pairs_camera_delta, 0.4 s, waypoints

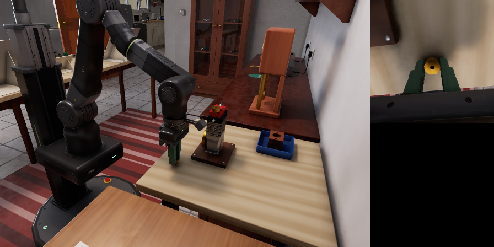R -34 111 728, -2 90 44, -41 40 -82, 23. Base. Camera 448, 2 -89 -45

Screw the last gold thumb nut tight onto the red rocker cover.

position x=+7 y=-67 z=-30 rotation rx=+0.8 ry=-27.3 rz=-13.7 grip=-6
